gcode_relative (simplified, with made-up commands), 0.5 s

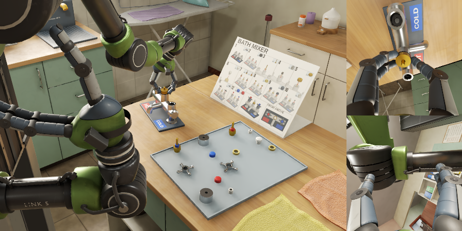R 76 -218 1464, -72 3 69, -69 2 -72, 126, tips 0 -75 146, 12 74 147, -12 74 147. L 328 636 981, 0 0 -100, -100 -3 0, 26, tips 0 21 146, 12 -21 147, -12 -22 147. Base. Camera 220 -660 1666, 10 84 -53, 99 -11 0

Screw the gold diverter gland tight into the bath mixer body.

T2 G91 G1 X0.9 Y0.7 Z-0.5 A0.3 B-0.3 C-31.1 S7.5
T2 M100 (thumb) 0.0 -17.0 -8.6
T2 M100 (index) 0.0 12.4 -5.4
T2 M100 (middle) 0.0 12.4 -4.6
